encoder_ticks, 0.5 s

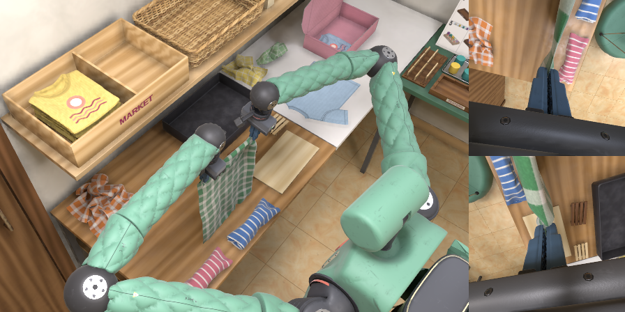R joints 102 49 -83 126 99 -97 -15, 613 -149 1205, 12 0 -99, 99 5 12, 3. L joints 117 43 -97 125 106 -88 -7, 600 98 1225, 11 0 -99, -99 -5 -11, 2. Torso joints 696. Base. Camera -25 700 2474, 39 -46 -80, -73 -68 4
3212,2602,1108,3477,3180,945,1876,3,3383,2538,945,3468,3256,1051,1973,2,696,0,0,2048

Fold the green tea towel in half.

3185,2594,1080,3446,3099,983,1844,2,3355,2531,915,3441,3178,1079,1952,0,695,0,0,2048
